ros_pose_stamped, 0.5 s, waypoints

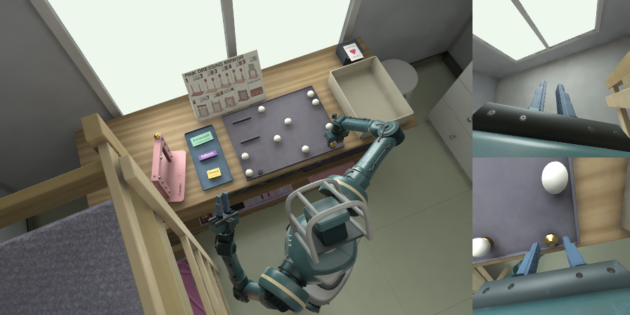R 234 -596 50, 0 0 -100, -56 -83 0, 46. L 395 89 567, 44 -57 69, 24 82 53, 20. Base. Camera 60 341 1800, 28 -30 -91, -81 -59 -6
right_pose: {position: {x: 0.2341, y: -0.5961, z: 0.0499}, orientation: {x: -0.956, y: 0.294, z: 0.002, w: 0.000}}
right_gripper: {position: 0.0457}
left_pose: {position: {x: 0.3955, y: 0.0890, z: 0.5668}, orientation: {x: 0.300, y: 0.258, z: -0.046, w: 0.917}}
left_gripper: {position: 0.0204}
base: {forward: 0.0000, left: 0.0000, turn_left: 0.000}

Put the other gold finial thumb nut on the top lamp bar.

right_pose: {position: {x: 0.2340, y: -0.5960, z: 0.0250}, orientation: {x: -0.955, y: 0.298, z: 0.001, w: 0.003}}
right_gripper: {position: 0.0033}
left_pose: {position: {x: 0.3952, y: 0.0893, z: 0.5670}, orientation: {x: 0.300, y: 0.257, z: -0.046, w: 0.917}}
base: {forward: 0.0001, left: 0.0000, turn_left: 0.000}
